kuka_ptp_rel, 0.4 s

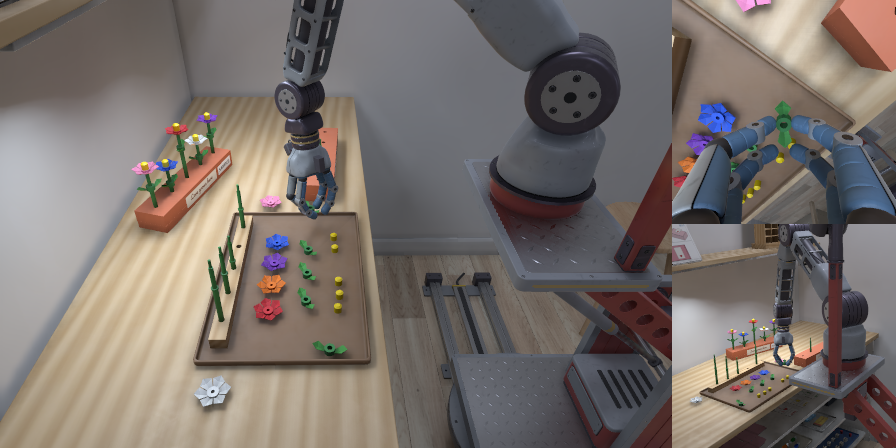R joints 24 48 118 12 23 108, 614 -158 65, -10 13 -99, -81 -59 0, 15, tips 18 -15 146, 18 16 147, -18 14 146, -18 -15 146. Torso joints 531. Base. Camera 579 683 658, -1 -80 -60, -100 1 1

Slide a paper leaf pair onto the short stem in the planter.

PTP_REL {A1 8.64, A2 -5.16, A3 -2.08, A4 -0.06, A5 6.62, A6 7.03}
GRIP(11.8)
